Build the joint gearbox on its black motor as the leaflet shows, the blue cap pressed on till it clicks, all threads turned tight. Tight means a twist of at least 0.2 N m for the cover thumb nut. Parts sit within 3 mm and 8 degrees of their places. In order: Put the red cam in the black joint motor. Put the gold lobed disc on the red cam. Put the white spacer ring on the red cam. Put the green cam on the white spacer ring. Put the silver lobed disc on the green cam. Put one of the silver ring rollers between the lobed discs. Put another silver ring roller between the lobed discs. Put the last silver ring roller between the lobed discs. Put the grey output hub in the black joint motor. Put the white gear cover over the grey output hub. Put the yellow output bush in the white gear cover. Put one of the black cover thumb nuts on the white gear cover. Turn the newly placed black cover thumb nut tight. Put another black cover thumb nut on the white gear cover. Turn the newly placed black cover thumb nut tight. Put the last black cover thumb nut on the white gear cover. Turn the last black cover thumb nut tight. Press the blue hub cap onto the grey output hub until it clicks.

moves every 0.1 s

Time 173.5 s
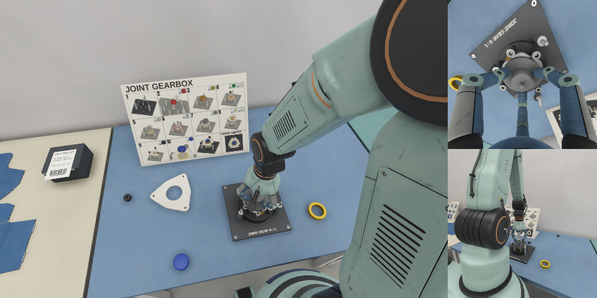C553 R522653321500600500441500581046t500469647i526516646m473516646e536514283

hold
hold
R500494500
R500488500
R500482500
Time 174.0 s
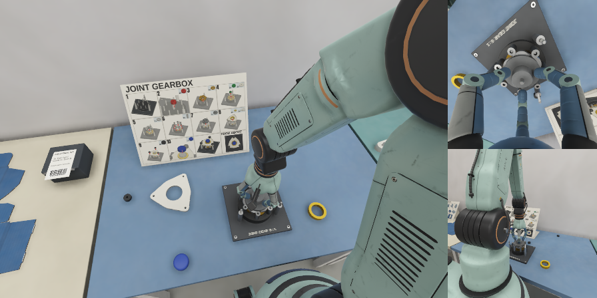C553 R522650321500600500441500581046t500469647i526516646m473516646e537513280

R499479500t500494500i506503500m495503500
R492479501499502499500t500482500i516509500m484509500
R484484502499505499500t500471500i526514500m475514500
R477493504500508500500t500467500i530517500m469517500
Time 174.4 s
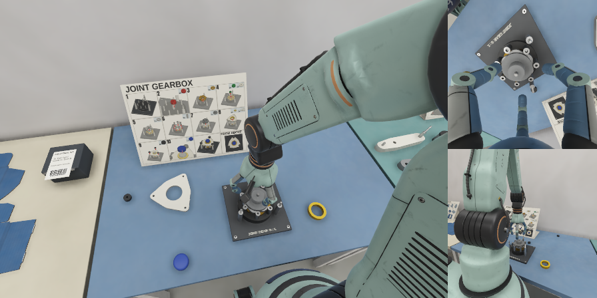C553 R518642322501600500445500584088t500447647i544526647m456526647e538511273

R474503505500509500500
R472508505500509500500t500487499m487507499
R472510505500509501500
R472510504500509501500i502501500
